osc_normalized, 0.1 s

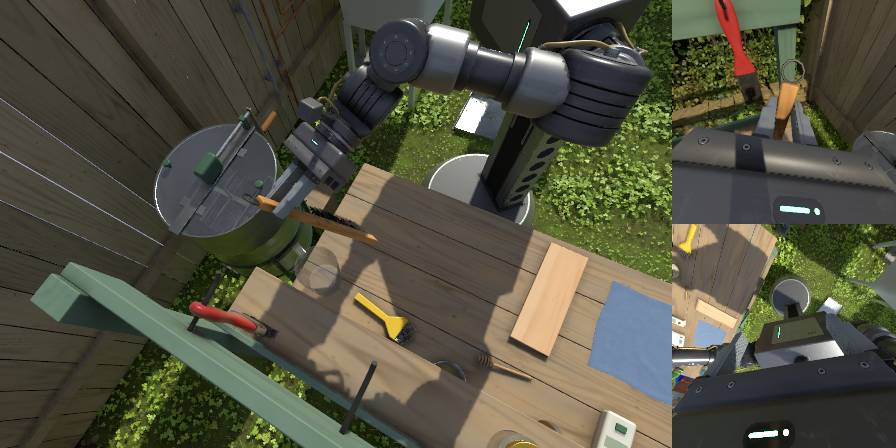R 316 11 740, 0 0 -100, 0 -100 0, 110. L 737 401 597, 86 42 -29, 36 -90 -26, 21. Camera 645 682 1082, 3 -41 -91, -95 26 -15

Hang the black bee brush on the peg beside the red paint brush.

[0.000, 0.000, 0.000, 0.000, 0.000, 0.000, -1.00, 0.038, 0.090, 0.075, -0.005, -0.078, 0.085, 1.00]
